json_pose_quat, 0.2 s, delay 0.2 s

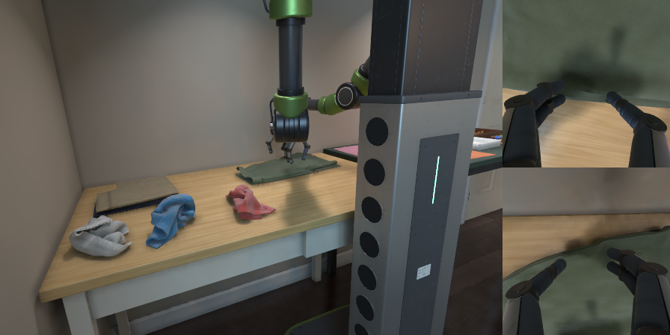R 674 -42 893, 22 -3 -98, 8 -100 5, 59, tips 0 -39 145, 12 38 147, -12 38 147. L 457 -24 892, 5 3 -100, 16 -99 -2, 60, tips 0 39 146, 12 -38 147, -12 -38 146. Base. Camera -583 610 1184, 90 -36 -26, -38 -92 -5
{"right": {"position": [0.674, -0.042, 0.893], "rotation": [0.018, 0.993, 0.044, 0.109], "gripper": 0.059, "thumb": [0.000, -0.039, 0.145], "index": [0.012, 0.038, 0.147], "middle": [-0.012, 0.038, 0.147]}, "left": {"position": [0.457, -0.024, 0.892], "rotation": [0.014, -0.996, -0.080, -0.027], "gripper": 0.060, "thumb": [0.000, 0.039, 0.146], "index": [0.012, -0.038, 0.147], "middle": [-0.012, -0.038, 0.146]}, "base": [0.000, 0.000, 0.000]}

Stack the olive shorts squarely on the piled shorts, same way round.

{"right": {"position": [0.671, -0.028, 0.882], "rotation": [0.018, 0.995, 0.037, 0.088], "gripper": 0.060}, "left": {"position": [0.438, -0.042, 0.881], "rotation": [0.009, -1.000, -0.029, -0.001], "index": [0.012, -0.038, 0.146]}}
